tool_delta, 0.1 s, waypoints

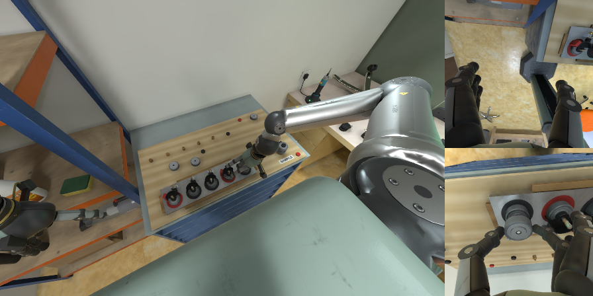R 114 620 351, -15 96 22, -90 -4 -44, 46, tips 0 -33 145, 23 88 139, 0 30 146, -23 89 139. L -409 445 56, 0 100 0, 90 0 43, 126, tips 0 76 145, 23 -74 147, 0 -74 147, -23 -74 147. Base. Camera 1550, 0 81 58, 100 0 0

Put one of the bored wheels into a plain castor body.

R501500504500500500499t500499500i500500500m500501500r500501500 L500499500 B500500500
